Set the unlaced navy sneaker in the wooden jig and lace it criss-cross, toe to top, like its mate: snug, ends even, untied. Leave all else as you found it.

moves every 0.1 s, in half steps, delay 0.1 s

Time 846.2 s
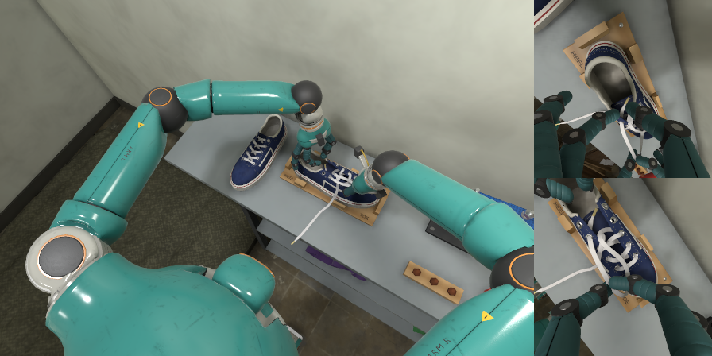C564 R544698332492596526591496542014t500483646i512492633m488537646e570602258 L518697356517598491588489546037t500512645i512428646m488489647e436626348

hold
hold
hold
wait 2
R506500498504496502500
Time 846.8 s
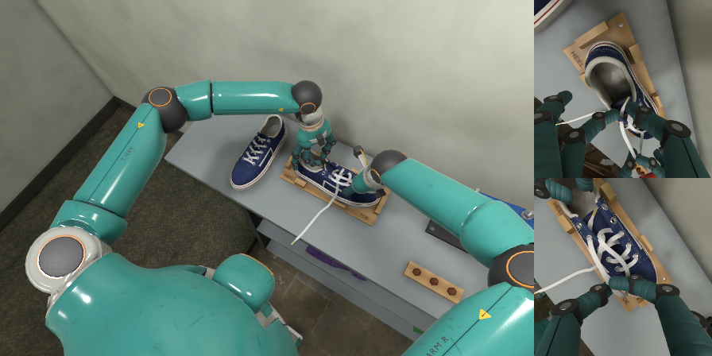C564 R544698332492596526591496542014t500483646i512492633m488537646e570603258 L518697356517598491588489546037t500512645i512428646m488489647e436626348

R512500497506492506500
R518500495509488506500
R521498496510486508500
R517498496506488506500
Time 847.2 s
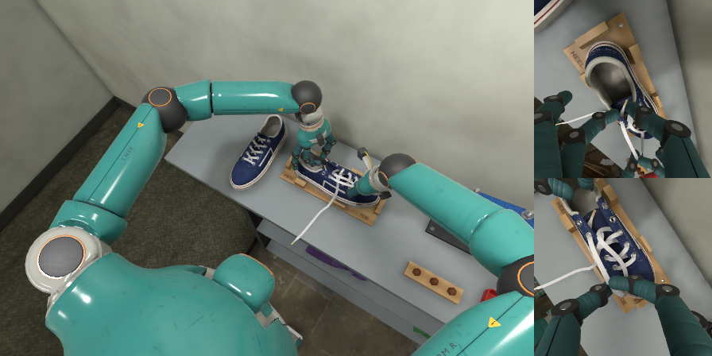C564 R547698331487595530588497548014t500483646i512492633m488537646e575605253 L518697356517598491588489546037t500512645i512428646m488489647e436626348

R508500502504492502500
R492500510501496497500
R484502512496502493500
R483502511496502493500
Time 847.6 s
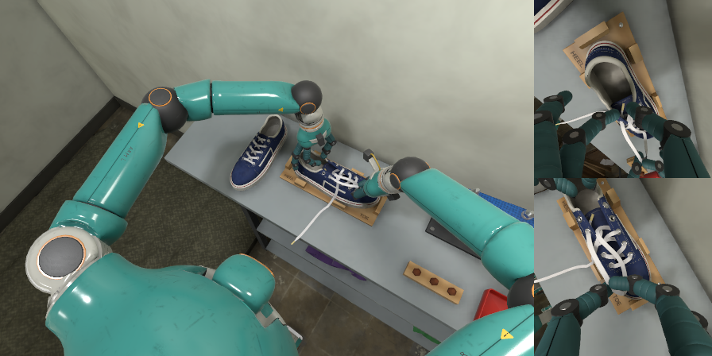C564 R547698332485594531585497552014t500483646i512492633m488537646e574606254 L518697356517598491588489546037t500512645i512428646m488489647e436626348

R487502506497502495500
R492502503
hold
hold
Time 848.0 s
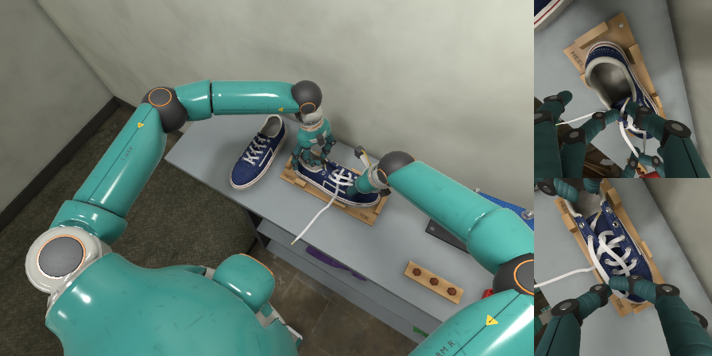C564 R545699333488595529586495551014t500483646i512492633m488537646e572605256 L518697356517598491588489546037t500512645i512428646m488489647e436626348

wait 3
R498494501498502497500
R497490499495504496500
R494486499493506493500
R493486497491508489500
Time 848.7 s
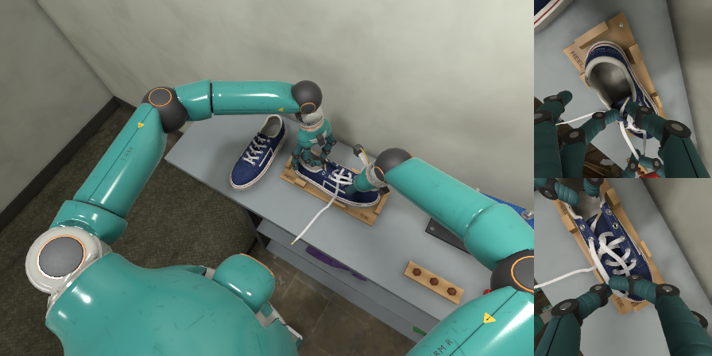C564 R544697333492596526587494548014t500483646i512492633m488537646e570603258 L518697356517598491588489546037t500512645i512428646m488489647e436626348

R489486502490508488500
R486492504490508488500e466480531
R487496506491506489500e468486528
R492498505493504493500e477492519
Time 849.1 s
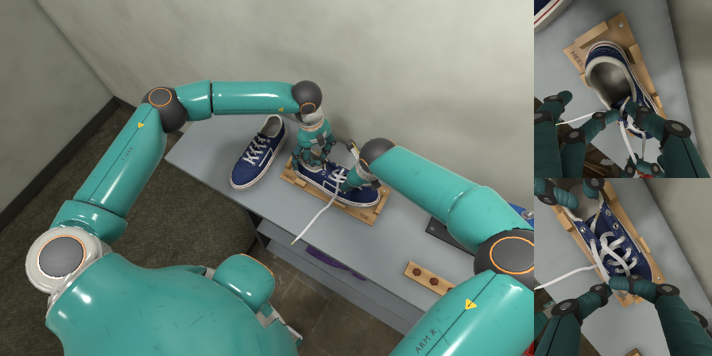C564 R542695334501598519589490544014t500483646i512492633m488537646e564599263 L518697356517598491588489546037t500512645i512428646m488489647e436626348

R495498503
hold
hold
hold
hold
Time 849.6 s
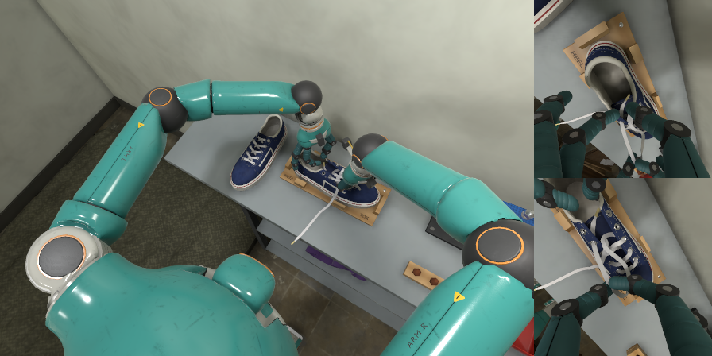C564 R541695334503598518589490544014t500483646i512492633m488537646e562599265 L518697356517598491588489546037t500512645i512428646m488489647e436626348

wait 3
R503498498
R507494493
R511490488501502502500
R515488486
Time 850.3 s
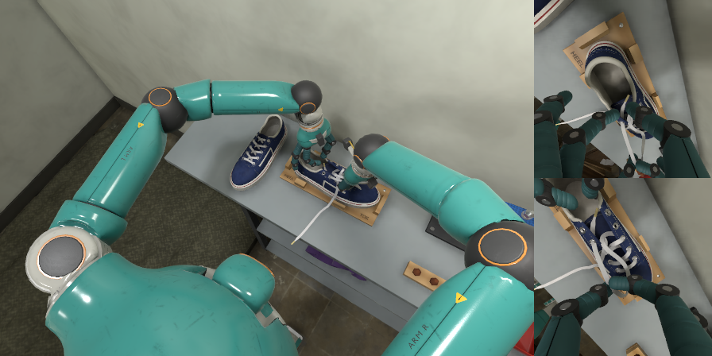C564 R542694334503598518589490544014t500483646i512492633m488537646e563598264 L518697356517598491588489546037t500512645i512428646m488489647e436626348

R515490486502502503500
R511492488500504504500
R501500497498502501500
R491506508498500497500
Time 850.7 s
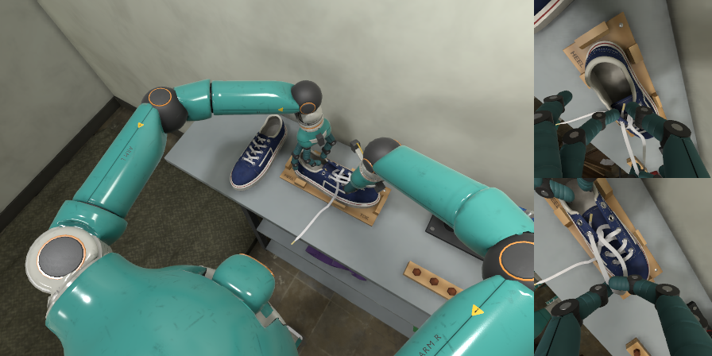C564 R545692330501598519591491541014t500483646i512492633m488537646e566597260 L518697356517598491588489546037t500512645i512428646m488489647e436626348

R484512515498500497500
R482512516
R486512511
R491508508
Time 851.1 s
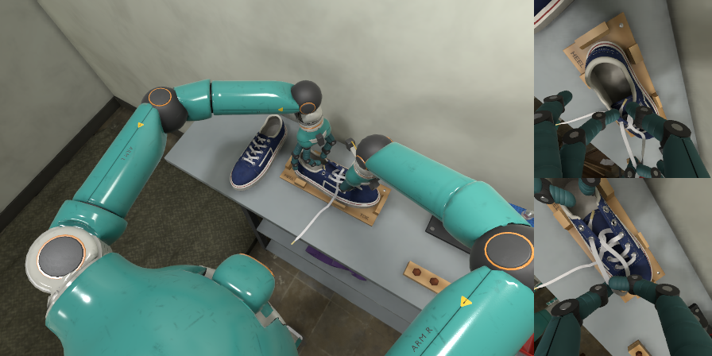C564 R542694333502598518590490542014t500483646i512492633m488537646e563599264 L518697356517598491588489546037t500512645i512428646m488489647e436626348

R494504506
hold
hold
hold
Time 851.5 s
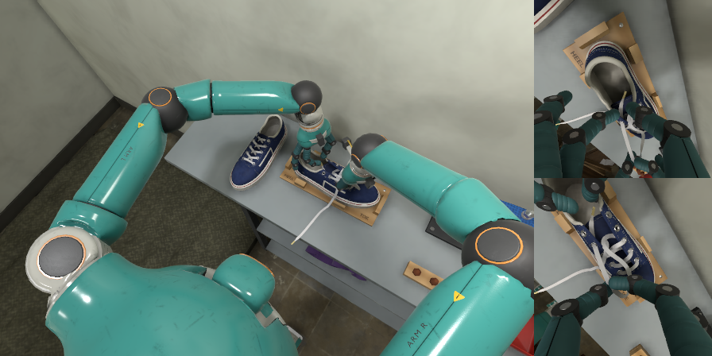C564 R541695334502598518590490542014t500483646i512492633m488537646e562600265 L518697356517598491588489546037t500512645i512428646m488489647e436626348

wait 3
R499500503501496497500
R500502507500490496500
R496502512500484493500
R495504515500482493500
R492506514501484494500
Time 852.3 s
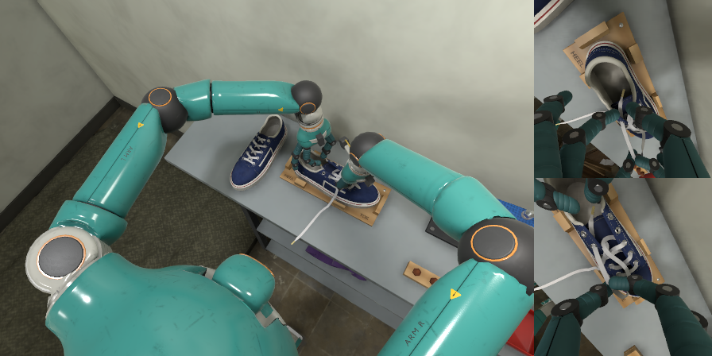C564 R540695336505598518586487549014t500483646i512492633m488537646e561600267 L518697356517598491588489546037t500512645i512428646m488489647e436626348

R491508513502490496500
R492506510502494499500
R494504506502496499500
hold
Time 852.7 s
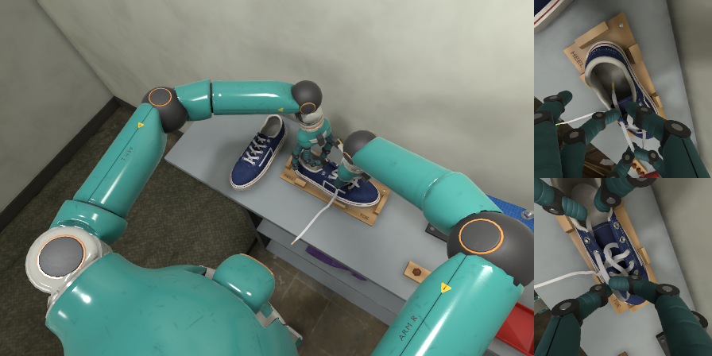C564 R539697339505598519582485555014t500483646i512492633m488537646e559602268 L518697356517598491588489546037t500512645i512428646m488489647e436626348

R498500501500498500500
hold
hold
hold
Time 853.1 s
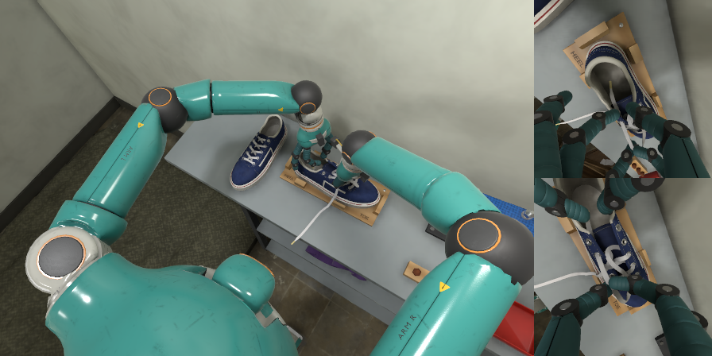C564 R538697339505598520581484556014t500483646i512492633m488537646e559602268 L518697356517598491588489546037t500512645i512428646m488489647e436626348

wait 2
R502500496502504503500e501494497
R503502493502508506500
R504504491502512511500
R504508488501516513500
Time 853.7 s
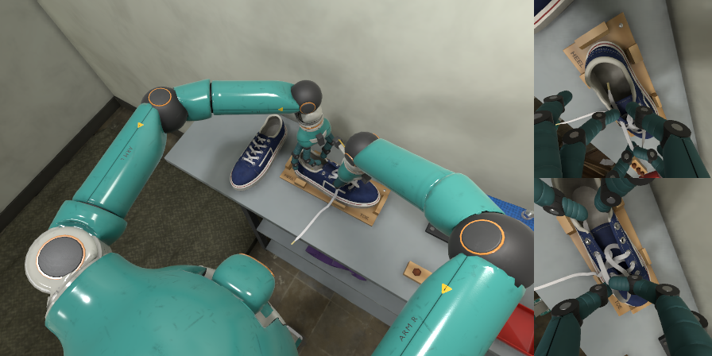C564 R539697338502598520585487551014t500483646i512492633m488537646e561602267 L518697356517598491588489546037t500512645i512428646m488489647e436626347

R508506486504518514500
R506506487504518514500
R501508490502516511500
R495508496500514507500
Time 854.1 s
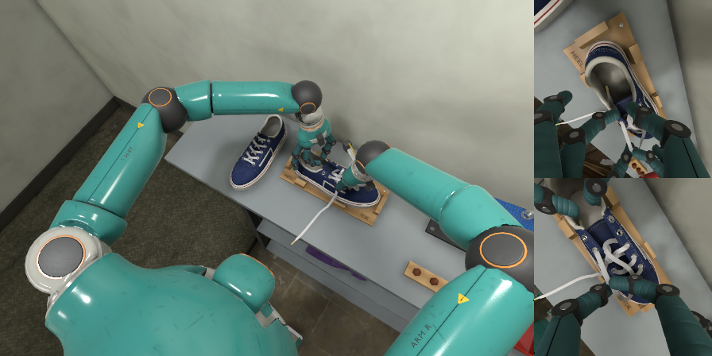C564 R540699335496597523592495540014t500483646i512492633m488537646e565603263 L518697356517598491588489546037t500512645i512428646m488489647e436626347

R496506500500510504500
R496506500499506503500
hold
R498500501
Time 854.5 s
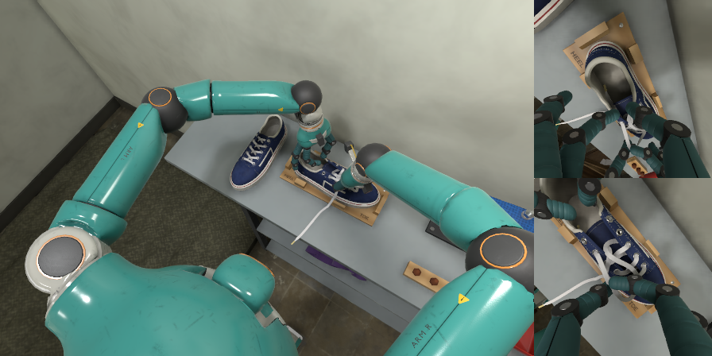C564 R539700335495597523594497535014t500483646i512492633m488537646e565603264 L518697356517598491588489546037t500512645i512428646m488489647e436626347

hold
hold
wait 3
R500500496498506501500
R499498491497512502500
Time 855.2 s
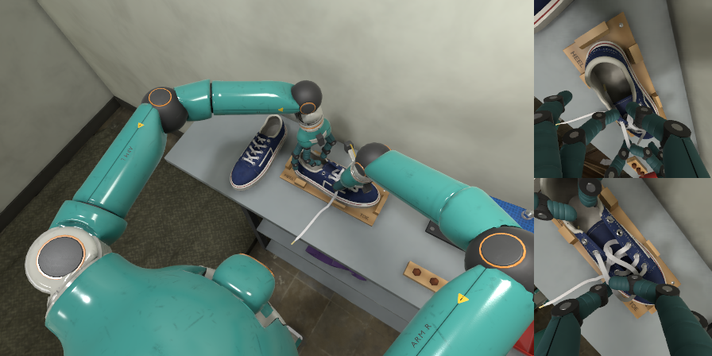C564 R538700335495597523594497533014t500483646i512492633m488537646e565603264 L518697356517598491588489546037t500512645i512428646m488489647e436626347

R497496488496520505500
R498496485496524505500
R502494485496522505500
R503492486498514504500
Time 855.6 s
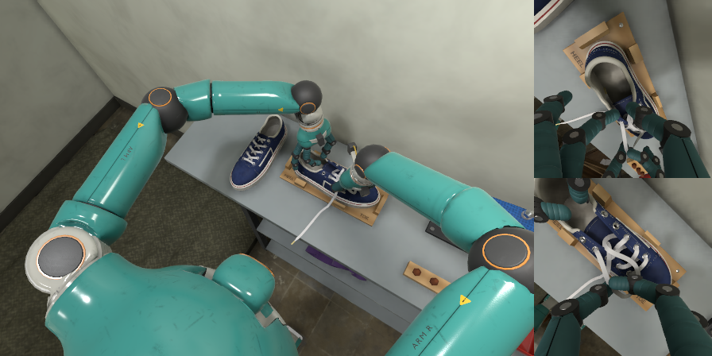C564 R538699332495598521598501519014t500483646i512492633m488537646e565601263 L518697356517598491588489546037t500512645i512428646m488489647e436626347

R504494488
R504496491e501488497
Re499490498
hold
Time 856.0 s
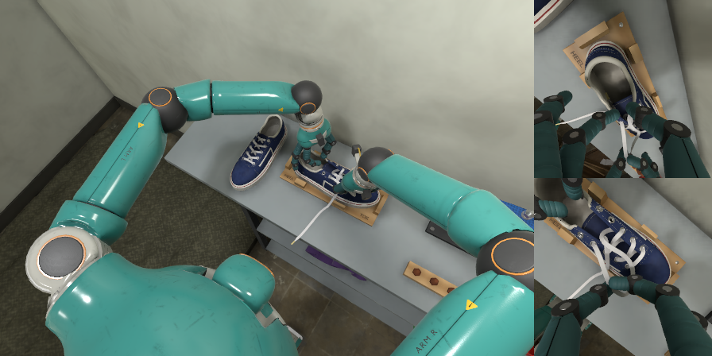C564 R539698330494598520599502516014t500483646i512492633m488537646e566599261 L518697356517598491588489546037t500512645i512428646m488489647e436626348

hold
hold
hold
hold
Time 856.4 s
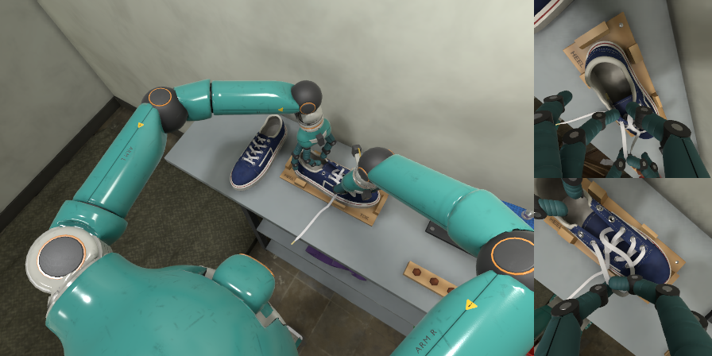C564 R539698330494598520599502516014t500483646i512492633m488537646e566599261 L518697356517598491588489546037t500512645i512428646m488489647e436626348

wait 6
R504500495501502502500
R507500488505504504500
R511502481507504507500
R513502475510504508500
R513504473510504508500
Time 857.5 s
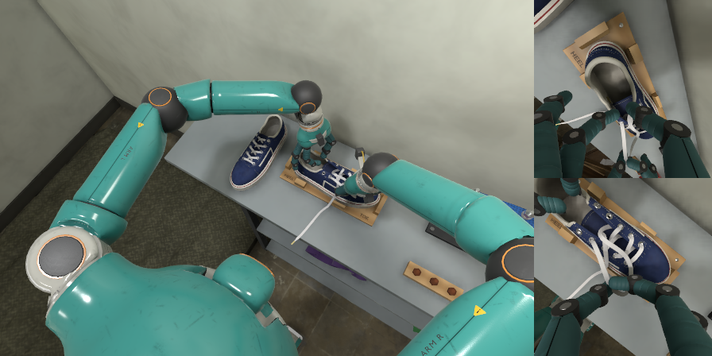C564 R540698328492597524599505514014t500483646i512492633m488537646e568599258 L518697356517598491588489546037t500512645i512428646m488489647e436626348

R512502474510502508500
R514502477507500507500
R514502481504498502500
R511496495500492496500
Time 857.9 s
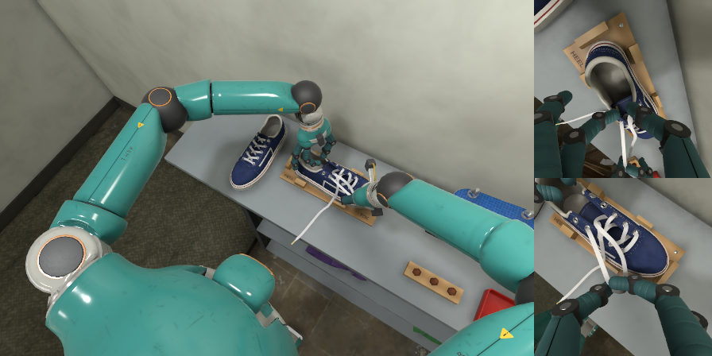C564 R543698322487594531599510513014t500483646i512492633m488537646e575599249 L518697356517598491588489546037t500512645i512428646m488489647e436626348

R510488508496484490500
R509482518492480488500
R506480520490480485500
R502482522492482484500
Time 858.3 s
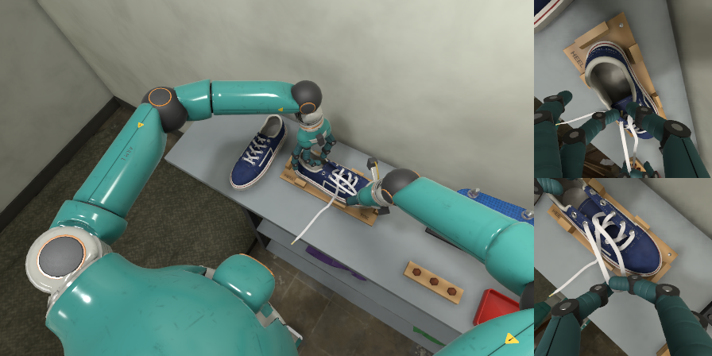C564 R545696324490596526597503524014t500483646i512492633m488537646e573598252 L518697356517598491588489546037t500512645i512428646m488489647e436626348

R499482524492482484500
R494486525493484485500
R491492523494486487500
R487502520495492489500e471496533
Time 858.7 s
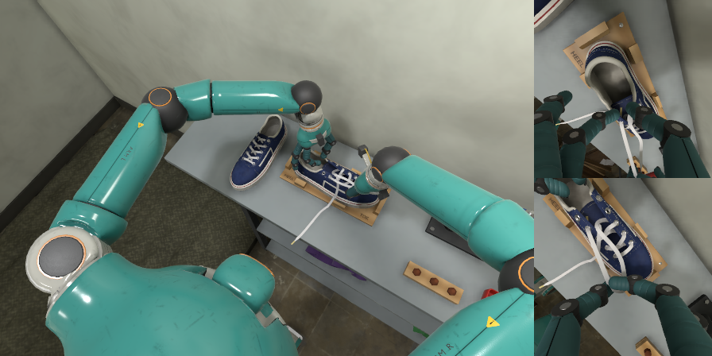C564 R545693329498598520593494537014t500483646i512492633m488537646e568597258 L518697356517598491588489546037t500512645i512428646m488489647e436626348

R484508520497496492500e471500533
R483512518498498497500
R485512517499500498500
R487512513
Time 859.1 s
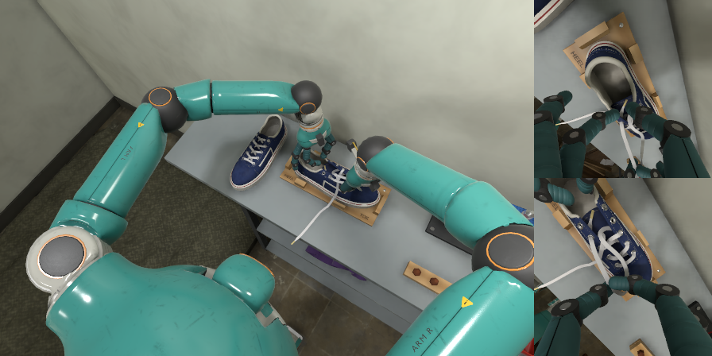C564 R542694332502598518591491540014t500483646i512492633m488537646e563597263 L518697356517598491588489546037t500512645i512428646m488489647e436626348

R489508509
hold
R498502501
hold
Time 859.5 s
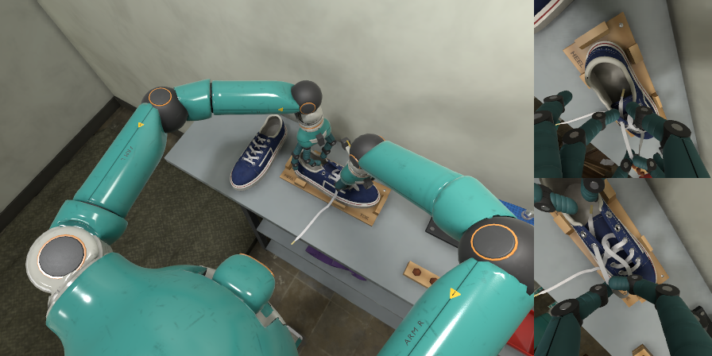C564 R540696334503598517591490540014t500483646i512492633m488537646e561599266 L518697356517598491588489546037t500512645i512428646m488489647e436626348

hold
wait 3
R500502500500502500500
R498504501499504503500
R494506502499508503500
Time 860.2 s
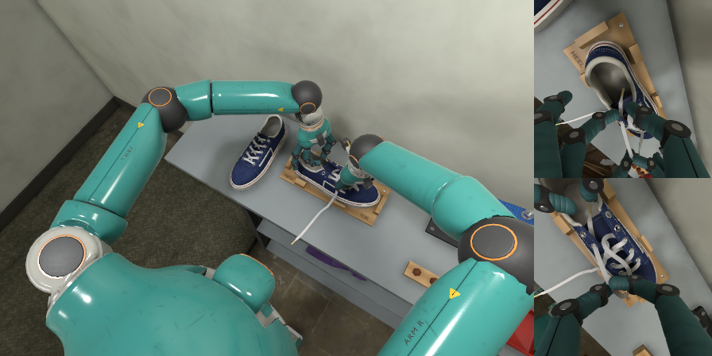C564 R540696334502598517592491538014t500483646i512492633m488537646e561600266 L518697356517598491588489546037t500512645i512428646m488489647e436626348

R494508502500510504500
R492508503499508503500
R492508503499506503500
R493506504
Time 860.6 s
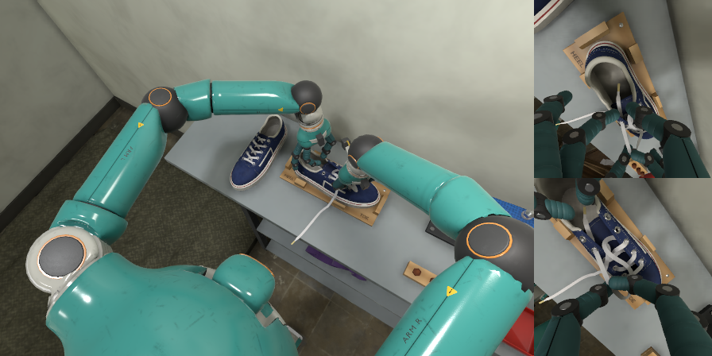C564 R538698335501599517594493533014t500483646i512492633m488537646e561601267 L518697356517598491588489546037t500512645i512428646m488489647e436626348

R497504502500502500500
R498502501
hold
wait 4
R502500496501504502500 L502500499500506500500
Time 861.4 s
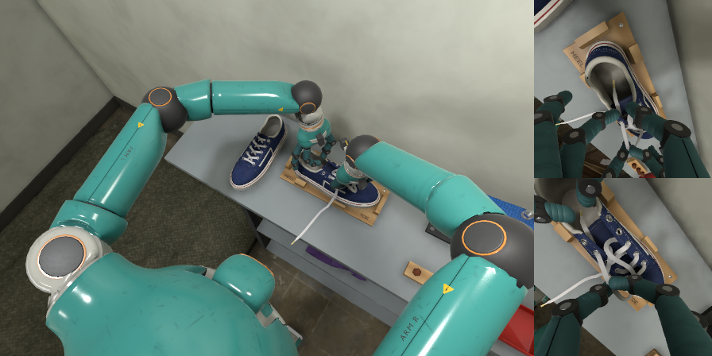C564 R538699335501599517595493532014t500483646i512492633m488537646e560601267 L518697356517598491588489546037t500512645i512428646m488489647e436626348

R505500490502508506500 L502500499503514501500
R507498481504512510500 L503498498506524501500
R508498476506514513500 L505498497506530501500
R509498473506516513500 L505498497506534501500
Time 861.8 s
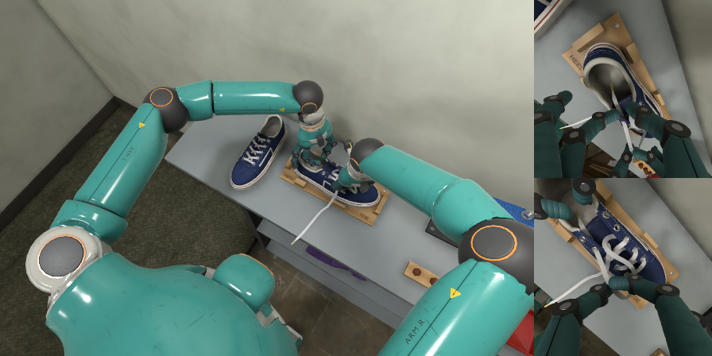C564 R539698332497598519597498525014t500483646i512492633m488537646e565600263 L518697356515598491593489534037t500512645i512428646m488489647e438626347

R509500473504516514500 L506498498507536503500
R508502476504516517500 L506498498507534503500
R508506476504514521500e530506465 L505500497507534503500
R509508473502514522500e533512462 L504500500506534501500
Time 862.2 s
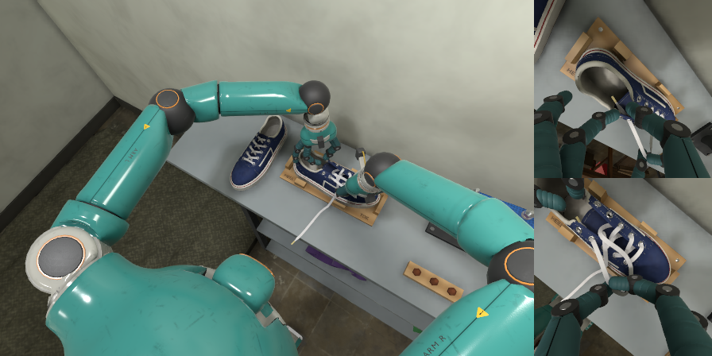C564 R540698327489597523599508514014t500483646i512492633m488537646e571601256 L519696355511599492599490508037t500512645i512428646m488489647e441626346

R509508473502512522500 L504498500506536501500
R507512477501512523500 L503500498506536501500
R504510483502512525500 L505496497508534502500
R495514492501514523500 L505498497508534502500
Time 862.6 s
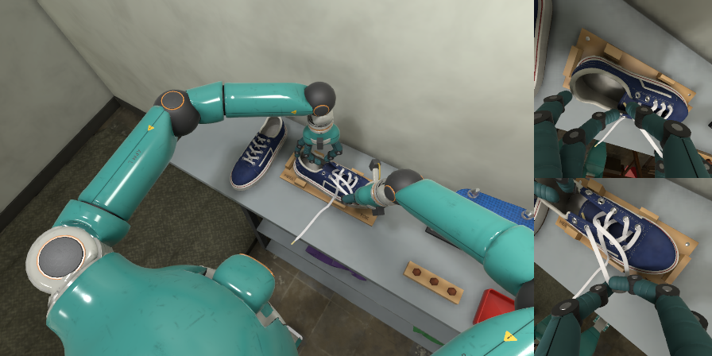C564 R542700322475593526597525505014t500483646i512492633m488537646e578606247 L520696355508600494598491481037t500512645i512428646m488489647e444626345

R490518499500514522500 L505500497506534501500
R488516510501510516500 L504500500506534501500
R488512515502506511500 L504500500507534503500
R488508515502504506500 L503498498507534503500
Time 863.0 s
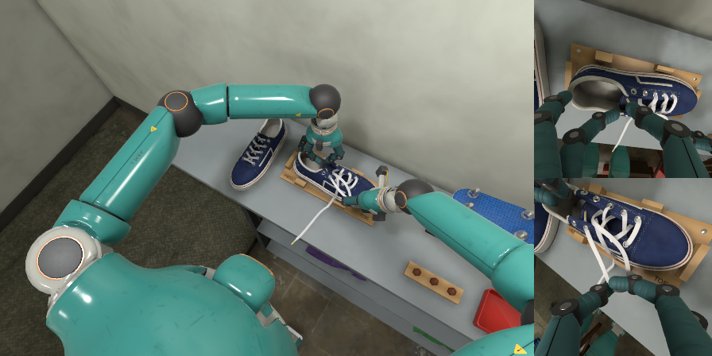C564 R540704323464589529592538497014t500483646i512492633m488537646e580613246 L521696354506600498590494457037t500512645i512428646m488489647e446625344

R490504511 L505498497506534501500
L505500497506536501500
L503500498506534501500
L503500498506526501500
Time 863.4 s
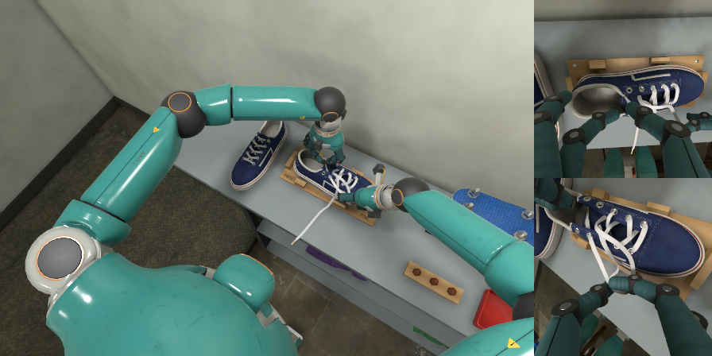C564 R538704324463588530592540496014t500483646i512492633m488537646e580614247 L522696354504600501576498434037t500512645i512428646m488489647e447625343

L503500498503518501500
L502500499503510501500
hold
hold
